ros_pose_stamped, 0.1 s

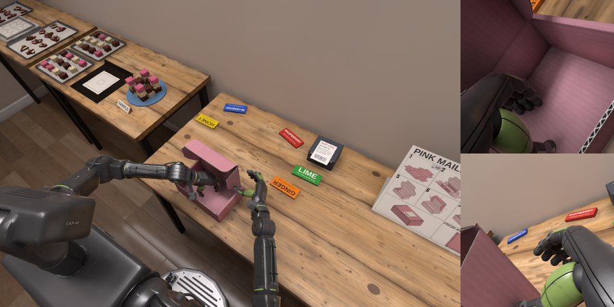R 546 -81 930, 21 92 -32, 98 -17 14, 68, tips 16 4 125, 21 86 125, 4 86 125, -13 86 122, -27 89 109. L 476 55 819, -4 4 -100, -86 51 6, 50, tips 15 -13 124, 21 -78 125, 4 -80 125, -12 -81 121, -28 -83 110. Base. Camera 97 -395 1842, 47 38 -80, 55 -83 -8
right_pose: {position: {x: 0.5456, y: -0.0810, z: 0.9304}, orientation: {x: -0.597, y: -0.552, z: -0.480, w: 0.330}}
right_gripper: {position: 0.0676}
right_thumb: {thumb_x: 0.0165, thumb_y: 0.0036, thumb_z: 0.1249}
right_index: {index_x: 0.0212, index_y: 0.0861, index_z: 0.1253}
right_middle: {middle_x: 0.0041, middle_y: 0.0862, middle_z: 0.1250}
right_ring: {ring_x: -0.0128, ring_y: 0.0864, ring_z: 0.1218}
right_little: {little_x: -0.0272, little_y: 0.0886, little_z: 0.1092}
left_pose: {position: {x: 0.4761, y: 0.0553, z: 0.8186}, orientation: {x: 0.493, y: -0.870, z: -0.027, w: 0.010}}
left_gripper: {position: 0.0504}
left_thumb: {thumb_x: 0.0151, thumb_y: -0.0135, thumb_z: 0.1242}
left_index: {index_x: 0.0212, index_y: -0.0778, index_z: 0.1247}
left_middle: {middle_x: 0.0040, middle_y: -0.0799, middle_z: 0.1247}
left_ring: {ring_x: -0.0124, ring_y: -0.0806, ring_z: 0.1212}
left_little: {little_x: -0.0277, little_y: -0.0832, little_z: 0.1096}
base: {forward: 0.0000, left: 0.0000, turn_left: 0.000}

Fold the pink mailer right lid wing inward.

right_pose: {position: {x: 0.5547, y: -0.1220, z: 0.9314}, orientation: {x: -0.597, y: -0.551, z: -0.480, w: 0.330}}
right_gripper: {position: 0.0662}
right_thumb: {thumb_x: 0.0177, thumb_y: 0.0050, thumb_z: 0.1248}
right_index: {index_x: 0.0212, index_y: 0.0865, index_z: 0.1252}
right_middle: {middle_x: 0.0042, middle_y: 0.0864, middle_z: 0.1250}
right_ring: {ring_x: -0.0128, ring_y: 0.0865, ring_z: 0.1218}
right_little: {little_x: -0.0271, little_y: 0.0886, little_z: 0.1092}
left_pose: {position: {x: 0.4700, y: 0.0605, z: 0.8055}, orientation: {x: 0.493, y: -0.869, z: -0.047, w: 0.018}}
left_thumb: {thumb_x: 0.0154, thumb_y: -0.0137, thumb_z: 0.1242}
left_index: {index_x: 0.0202, index_y: -0.0778, index_z: 0.1257}
left_middle: {middle_x: 0.0039, middle_y: -0.0805, middle_z: 0.1255}
left_ring: {ring_x: -0.0124, ring_y: -0.0804, ring_z: 0.1212}
base: {forward: 0.0001, left: 0.0000, turn_left: 0.000}
